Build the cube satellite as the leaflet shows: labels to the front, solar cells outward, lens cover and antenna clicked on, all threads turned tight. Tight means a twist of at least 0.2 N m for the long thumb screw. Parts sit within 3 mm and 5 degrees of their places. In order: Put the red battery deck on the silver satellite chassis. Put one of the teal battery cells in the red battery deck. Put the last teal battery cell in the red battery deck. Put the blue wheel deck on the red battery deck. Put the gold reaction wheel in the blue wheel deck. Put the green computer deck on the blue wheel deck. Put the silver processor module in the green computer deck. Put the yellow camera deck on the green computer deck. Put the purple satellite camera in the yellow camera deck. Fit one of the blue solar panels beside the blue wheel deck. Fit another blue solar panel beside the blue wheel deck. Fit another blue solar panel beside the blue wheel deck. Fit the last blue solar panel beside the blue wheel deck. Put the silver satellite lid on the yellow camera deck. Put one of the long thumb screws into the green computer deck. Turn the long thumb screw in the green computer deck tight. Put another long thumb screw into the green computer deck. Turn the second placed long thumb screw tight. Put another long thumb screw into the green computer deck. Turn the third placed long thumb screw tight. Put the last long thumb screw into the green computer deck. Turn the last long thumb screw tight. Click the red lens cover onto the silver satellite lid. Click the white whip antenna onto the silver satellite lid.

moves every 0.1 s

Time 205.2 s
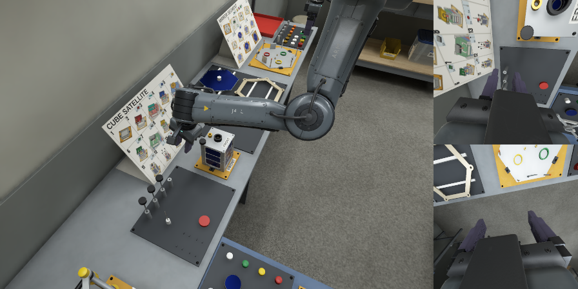C550 R617649565500600500542500591094e653516587 L471670390482598509585520451033e550593348

L489502490508455496500e505514518
L489502490508455496500e504513519
L490502489509454496500e504513520
L490502489509454496500e503512521
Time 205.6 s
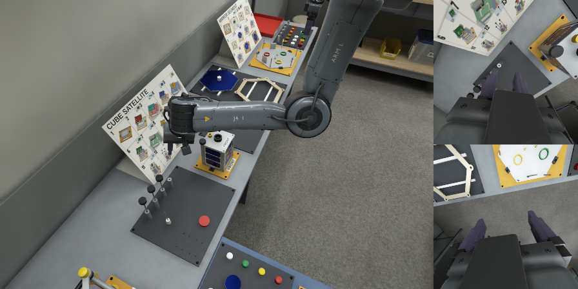C550 R617649565500600500542500591094e653516587 L466671385482598509596516521036e552599357

L490502489508454496500e501511522
L489502490508454496500e499510523
L489502490508454496500e498509524
L490502489507455496500e497508524
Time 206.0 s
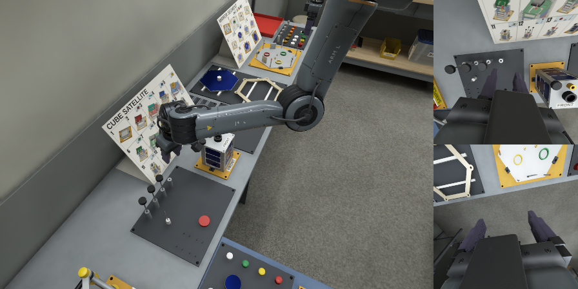C550 R617649565500600500542500591094e653516587 L462672380482598509559504580036e552604367

L490502488506454495500
L490502488505454495500
L490501488504454495500
L491502488503454494500
